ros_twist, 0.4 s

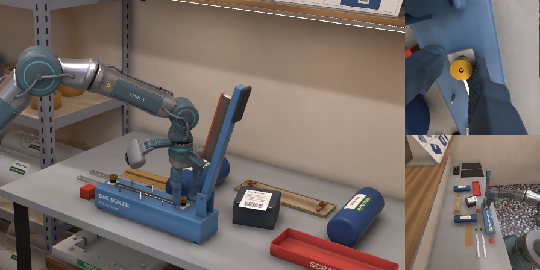R 369 -536 94, 0 1 -100, -70 72 0, 32. Base. Camera -1103 -1045 854, 90 27 -34, 31 -95 4

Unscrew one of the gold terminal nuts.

twist: {linear: {x: 0.012, y: 0.013, z: 0.000}, angular: {x: -0.01, y: 0.02, z: -1.29}}
gripper: {position: 0.032}
cmd_vel: {linear: {x: 0.000, y: 0.000}, angular: {z: 0.000}}
